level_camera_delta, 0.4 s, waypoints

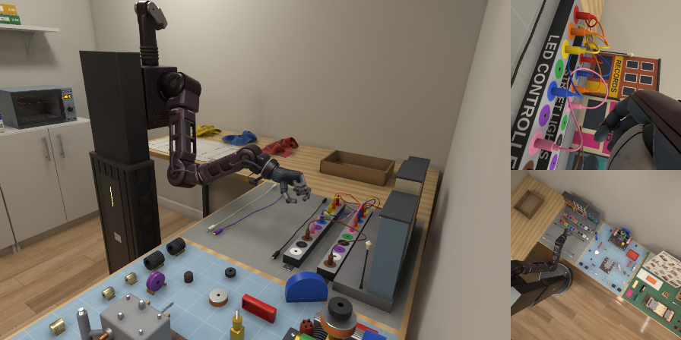R 140 386 789, 34 60 -72, 93 -11 35, 8, tips 14 25 90, 15 54 92, 5 37 60, -8 34 52, -19 33 47. Base. Camera 490, 1 35 94, 100 -3 0

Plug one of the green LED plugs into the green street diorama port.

R497485488520530503501t501500500i500500500m500500502r500500503l501499503 B500501500
